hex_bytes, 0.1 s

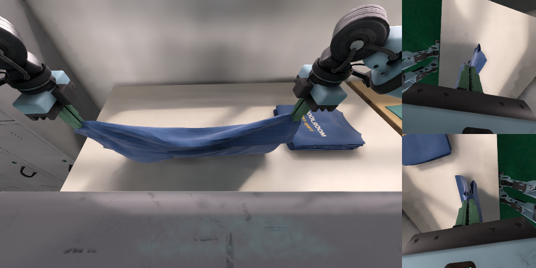R 269 313 311, 0 100 5, 3 5 -100, 3. L -337 314 285, 0 100 5, -5 -5 100, 4. Base. Head 0 52. Camera 1432, 0 79 62, 100 0 0

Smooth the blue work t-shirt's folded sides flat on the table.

7FF7F173F7F67FD7F3FC98048157458097FF801FA9800800800800800
